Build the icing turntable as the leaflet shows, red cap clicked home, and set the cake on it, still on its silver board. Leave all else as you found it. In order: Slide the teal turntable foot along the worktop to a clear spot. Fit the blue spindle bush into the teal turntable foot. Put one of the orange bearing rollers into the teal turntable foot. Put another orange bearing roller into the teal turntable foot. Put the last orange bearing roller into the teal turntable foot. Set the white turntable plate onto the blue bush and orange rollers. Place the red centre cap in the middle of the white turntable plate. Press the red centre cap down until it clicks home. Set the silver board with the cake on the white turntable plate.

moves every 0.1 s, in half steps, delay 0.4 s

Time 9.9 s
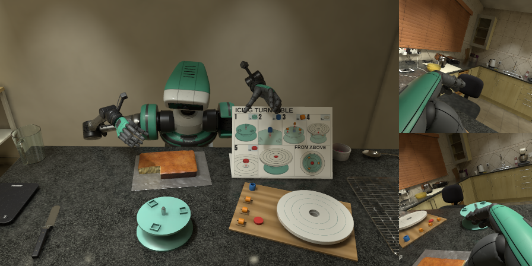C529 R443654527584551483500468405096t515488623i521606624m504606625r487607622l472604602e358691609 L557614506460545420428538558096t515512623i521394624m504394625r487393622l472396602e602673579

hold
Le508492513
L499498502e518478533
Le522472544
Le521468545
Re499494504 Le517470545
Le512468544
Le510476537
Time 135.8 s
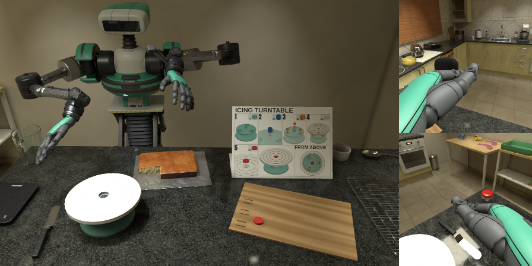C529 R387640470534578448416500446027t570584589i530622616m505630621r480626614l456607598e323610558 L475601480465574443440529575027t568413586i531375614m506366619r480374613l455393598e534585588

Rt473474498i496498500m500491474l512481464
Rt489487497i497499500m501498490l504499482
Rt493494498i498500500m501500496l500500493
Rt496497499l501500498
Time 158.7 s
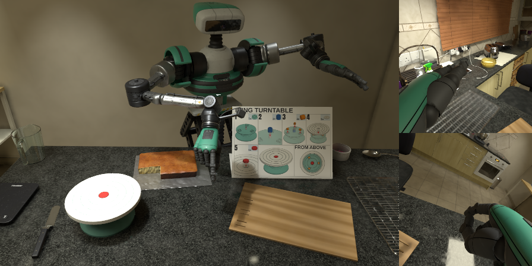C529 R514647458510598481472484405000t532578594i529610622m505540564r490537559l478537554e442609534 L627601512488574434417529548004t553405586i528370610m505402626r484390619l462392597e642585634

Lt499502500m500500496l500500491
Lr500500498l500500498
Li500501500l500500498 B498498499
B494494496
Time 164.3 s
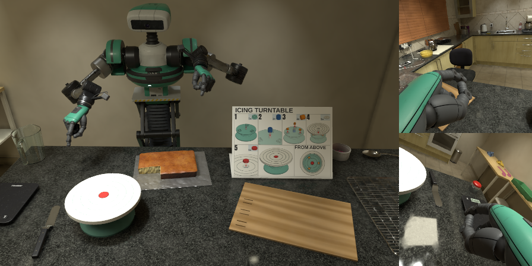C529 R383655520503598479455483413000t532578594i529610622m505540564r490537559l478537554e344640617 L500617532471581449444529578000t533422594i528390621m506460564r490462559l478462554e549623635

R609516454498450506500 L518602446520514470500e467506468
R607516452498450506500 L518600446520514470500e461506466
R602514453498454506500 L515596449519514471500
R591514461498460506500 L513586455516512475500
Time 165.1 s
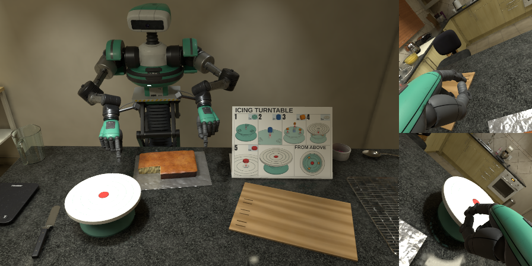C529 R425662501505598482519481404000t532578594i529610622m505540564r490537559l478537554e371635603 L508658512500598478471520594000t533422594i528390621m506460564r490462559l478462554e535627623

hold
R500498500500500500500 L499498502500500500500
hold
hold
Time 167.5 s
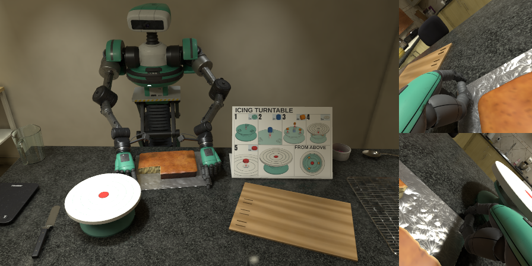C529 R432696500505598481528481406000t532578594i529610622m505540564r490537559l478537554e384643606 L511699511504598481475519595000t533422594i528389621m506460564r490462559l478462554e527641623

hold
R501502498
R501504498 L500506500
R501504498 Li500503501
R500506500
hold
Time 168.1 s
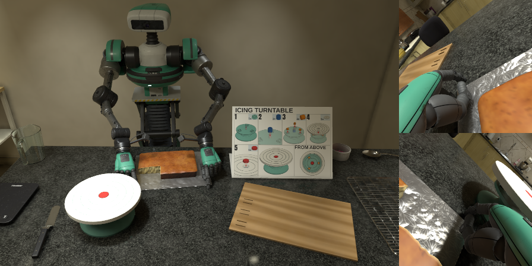C529 R432696499505598481528481406000t532578594i529610622m505540564r490537559l478537554e384643606 L511699511504598481475520595000t533422594i529389621m506460564r490462559l478462554e527641623

Li500503502
hold
hold
R499502502 L500506503i500502501
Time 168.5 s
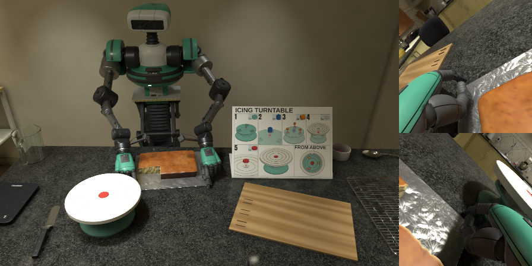C529 R432697500506598481528480406000t532578594i529610621m505540564r490537559l478537554e384643606 L511699511504598480475520595000t533422594i529390621m506460564r490462559l478462554e527641623

R499502504 L501506506i500501500
R500504510e480504503 L499506512
R498502516i500498501 L499504519
R497502528i500497501 L498502526i500504502
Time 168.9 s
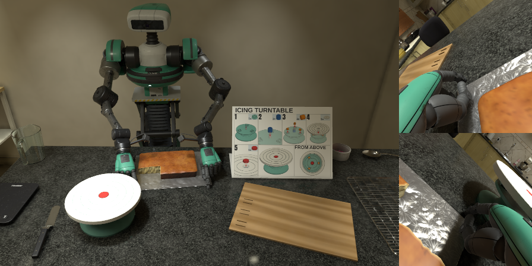C529 R432697500506598481528480406000t532578594i529611621m505540564r490537559l478537554e384643606 L511699511504598480475520595000t533422594i529389622m506460564r490462559l478462554e527641623

R497502538i500496501 L499502532i500506502
R497502548502504501500 L497502538503504500500i499507503
R497502555i500494502 L498502543i499508502
R498502560500506500500 L500502547503506500500i499507502e537496530
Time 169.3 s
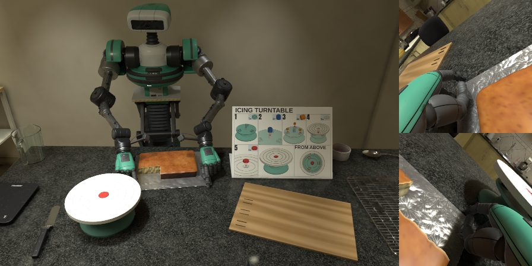C529 R431697503506598481528480406000t532578594i529612621m505540564r490537559l478537554e379646607 L511699514505598481475520595000t533422594i529387620m506460564r490462559l478462554e530641625

R498502563501506498500 L500502547502506501500i499507502e537494530
R498500563503506500500i500493502 L500502547502506501500i499507502
R498500563502504501500i500493503 L499504549503506500500i499507503
R498502563502504501500i500493503 L499502549503506500500
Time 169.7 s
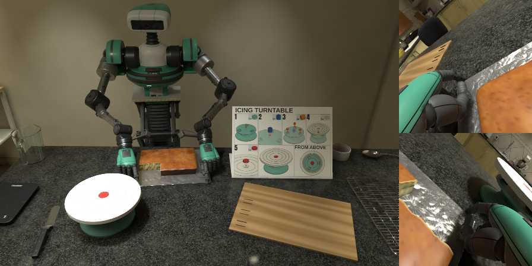C529 R431697513505598480525480405000t532578594i529613620m505540564r490537559l478537554e369652612 L510699521504598481478520596000t533422594i529389621m506460564r490462559l478462554e537642631

R495502564502506501500i500493503 L499504549503506500500
R495502564503506500500i500492503 L500504547502506501500
R496502562503506500500i500491503 L500504547503506500500
R498504556502504501500e475508521 L500504544503506500500
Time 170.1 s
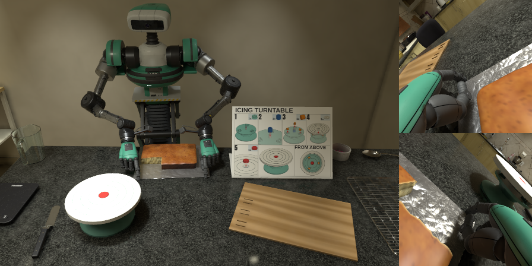C529 R430697525504598480521480404000t532578594i529612620m505540564r490537559l478537554e362657618 L510699530503598481482520596000t533422594i529389621m506460564r490462559l478462554e543641637

R499504549502504501500 L500504540
R498502536i500492503 L500502530
R499498524 L500498520503502500500i498507502
R498486509i499492503 L500488510
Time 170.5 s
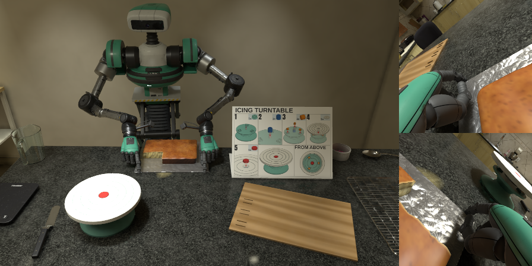C529 R429697537504598480517480404000t532578594i529611621m505540564r490537559l478537554e356660624 L509699539503598480486520597000t533422594i529390621m506460564r490462559l478462554e548640644

R500472497 L500472500
R501450488 L502448491
R501430486i500501499 L500428487i500498499e506470489
R499412484i500506498 L501412486i501495498
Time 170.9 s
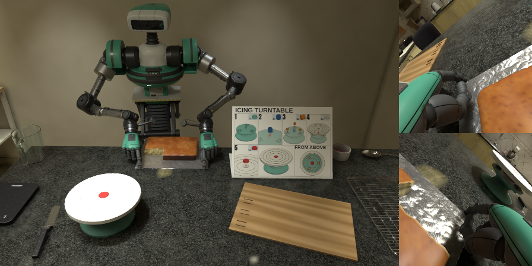C529 R429696542503598480516480403000t532578594i529608622m505540564r490537559l478537554e354660626 L509698543502598481488519597000t533422594i528393622m506460564r490462559l478462554e551639646

R499404484i500507498 L500406487i501494498
R500408487 L498408489
R500416490 L500416490
R500436493 L502436491
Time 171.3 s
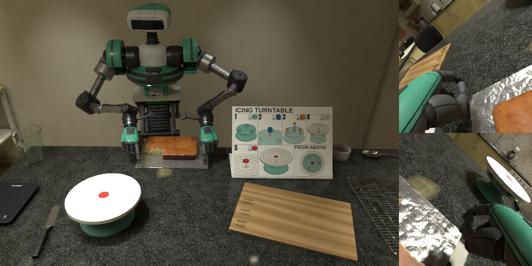C529 R429684540503598481516480403000t532578594i528605623m505540564r490537559l478537554e354656622 L509685541503598481487519597000t533422594i528394622m506460564r490462559l478462554e552634645

R501460496 L499458494
R500482497 L498480499
hold
R500498500
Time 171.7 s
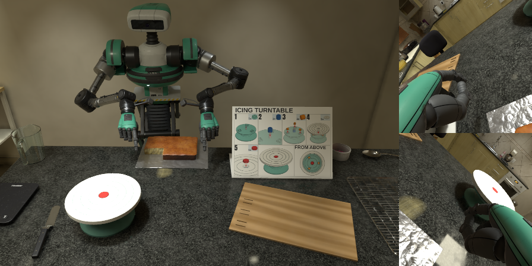C529 R429666537503598481516481403000t532578594i528610622m505540564r490537559l478537554e356651617 L509668539502598481487519597000t533422594i528390621m506460564r490462559l478462554e552630643

L500500500
hold
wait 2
Le497512500
Re495494496 Le492530501
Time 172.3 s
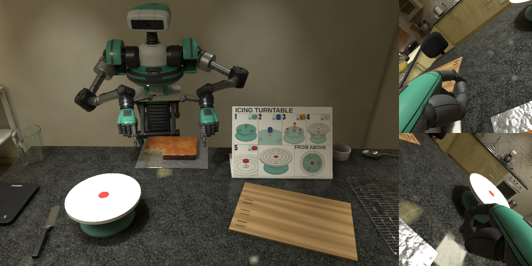C529 R429664537503598481516481403000t532578594i528610622m505540564r490537559l478537554e356650616 L509666538502598481487519597000t533422594i528390621m506460564r490462559l478462554e552629642

R500500500 Le486544502
Le482548504
Le479550505
L500500500500500500500e476550502
Le479540502
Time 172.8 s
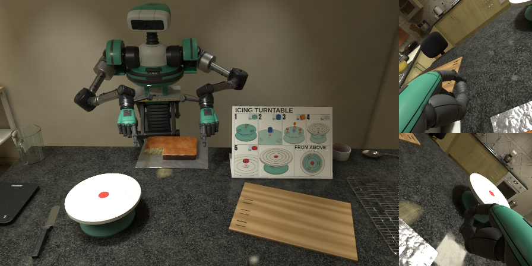C529 R429664537503598481516481403000t532578594i528610622m505540564r490537559l478537554e356650616 L509666538502598481487519597000t533422594i528390621m506460564r490462559l478462554e551634642

hold
L500498500500500500500
L502500501
hold
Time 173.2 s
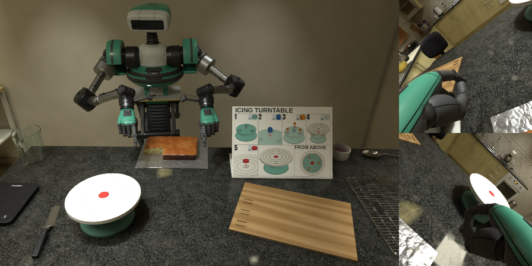C529 R429665537503598481516481403000t532578594i528610622m505540564r490537559l478537554e356650616 L509666538502598481487519597000t533422594i528390621m506460564r490462559l478462554e546643643

L500500500
hold
Lt500507508i499500501m500501504r500500501
Lt497527523i497502502m500500523r500505511l501503505
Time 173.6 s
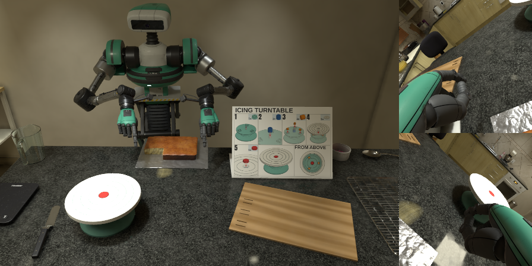C529 R429665537503598481516481403000t532578594i528610622m505540564r490537559l478537554e356650616 L509666538502598481487519597000t533422594i528390621m506460564r490462559l478462554e546644643

Lt491561531i494504502m499474552r499491546l501502528
Lt486571522i494504502m498441554r498458561l498478550
Lt486560506m499443534r498430546l492439543
Lt490537497m500464509r498440517l493437520
Lt495518496m500482500l497456497
Lr500489498l500485495
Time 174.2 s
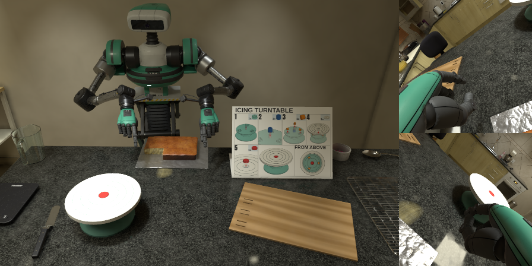C529 R429665537503598481516481403000t532578594i528610622m505540564r490537559l478537554e356650616 L509666538502598481487519597045t525475627i523393623m505437617r489455605l478464585e546644643

Lr500496499l501493496
Lm500498500
Rt500493508i499499500m500499504r500500501 Lm500499500
Rt497473524i497498501m500501526r500496511l501498503
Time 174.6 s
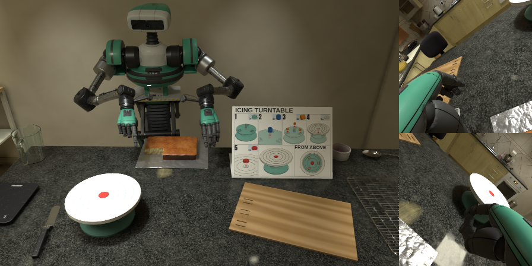C529 R429665537503598481516481403000t532578594i528610622m505540564r490537559l478537554e356650616 L509666538502598481487519597096t516511623i521394624m504398626r487396622l471400605e546644643

Rt490436532i494497502m499526553r499510546l501498527
Rt487426522i494497502m499559554r497542561l498521550
Rt486442506m499557533r498570546l491558546
Rt491465496r498560517l491566520
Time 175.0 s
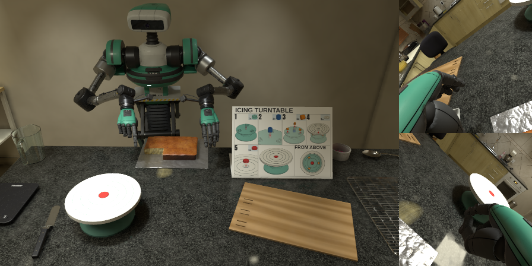C529 R429665537503598481516481403000t531563611i526609622m505538581r490534566l479536557e356650616 L509666538502598481487519597096t515512623i521394624m504394626r488393621l473399604e546644643

Rt495484496m500519500l498541499
Rr500511498
Rl501508496
hold
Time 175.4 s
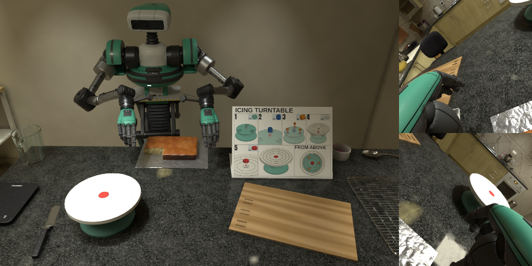C529 R429665537503598481516481403091t517495625i521606624m504596626r488596623l471586610e356650616 L509666538502598481487519597096t515512623i521394624m504394626r488393621l473399604e546644643

hold
hold
R498498499501504496500t500509501i500491501m500495499r500495500l500497502 L499498502499496504500t500490502i500509502m500505500r500505500l499505503
R498498496503510490500t500515501i500485501m500489499r500489500l501492504 L499498502500492507500t500485502i500515502m500510500r500511500l499510505
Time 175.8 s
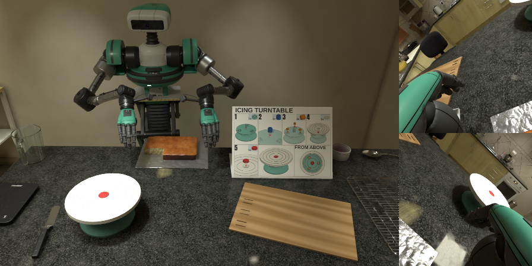C529 R429665537503598481516481403096t515488623i521606624m504607626r488607622l472603603e356650616 L509666538502598481487519597096t515512623i521394624m504394626r488393621l473399604e546644643

R496496492504518478500t500515501i500486501m500488500r500488500l501492504 L498496503498486513500t500485501i500514501m500511500r500512500l500511504
R496496489505526469500t500513500i500488500m500487500r500488500l501492504 L496496502496480519500t500490500i500510500m500512500r500512500l500511502
R492494487507532463500t500513500i500488500m500487500r500488500l500494503 L495496504497474525500t500491500i500509500m500512500r500512500l500511501
R492496487507534460500t500514500i500489500m500488500r500488500l500493503 L495494504497472528500t500489500i500510500m500512500r500512500l500513500
